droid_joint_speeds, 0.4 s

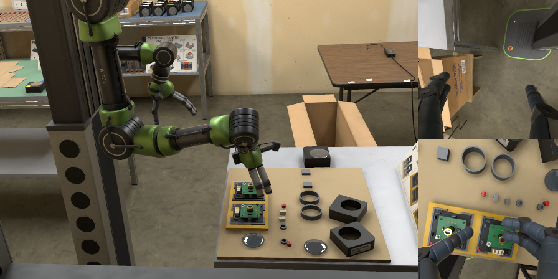R joints 12 -5 111 39 -109 69, 454 -225 1011, 25 -1 -97, 28 -96 8, 44, tips 0 -32 131, 12 29 131, -12 29 131. L joints 0 -57 145 0 -108 0, 137 220 1031, 34 0 -94, -94 0 -34, 126, tips 0 75 145, 12 -74 147, -12 -74 147. Torso joints 811. Base. Camera 489 -1396 1762, -13 88 -45, 99 11 -6

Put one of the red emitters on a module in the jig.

[0.04, -0.09, 0.18, -0.49, 0.02, -1.00, 0.82, 0.000, 0.015, -0.003, 0.000, -0.008, -0.002, 0.000, -0.007, -0.002, 0.00, 0.00, 0.00, 0.00, 0.00, 0.00, 0.00, 0.000, 0.000, 0.000, 0.000, 0.000, 0.000, 0.000, 0.000, 0.000, 0.000, 0.000, 0.000, 0.000]
